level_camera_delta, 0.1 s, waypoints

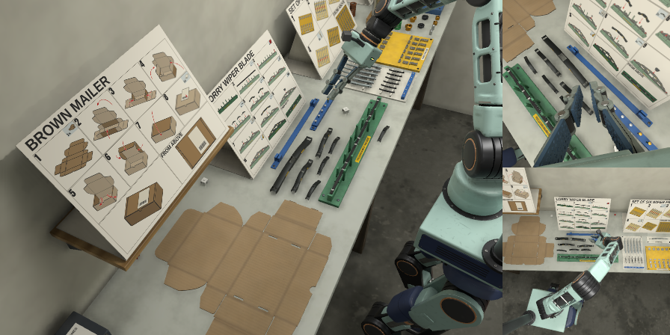R 190 891 1139, -57 79 -23, -53 -13 84, 16. Base. Camera 1926, -5 73 68, 100 7 0

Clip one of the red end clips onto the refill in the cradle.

R500501500500500500500 B514473546
